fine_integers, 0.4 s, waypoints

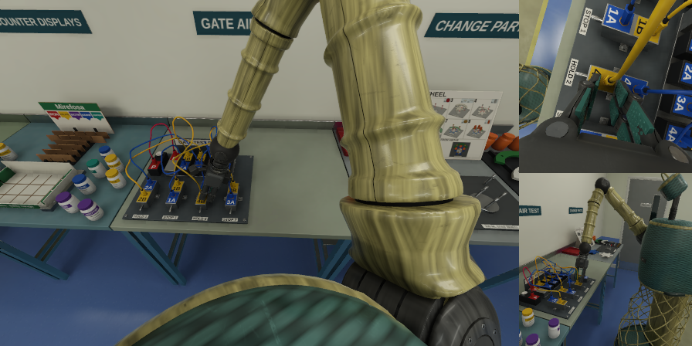R 626 -115 66, 20 32 -92, 84 -54 0, 27. Base. Head -30 46. Camera 120 -41 670, 60 -35 -72, -50 -87 0
62563,-11480,6637,-25526,-13949,-5030,2747,0,0,0,-5254,8080

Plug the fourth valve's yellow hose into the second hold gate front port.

62542,-11554,7451,-25500,-13941,-5033,2757,-3,0,-1,-5225,8071
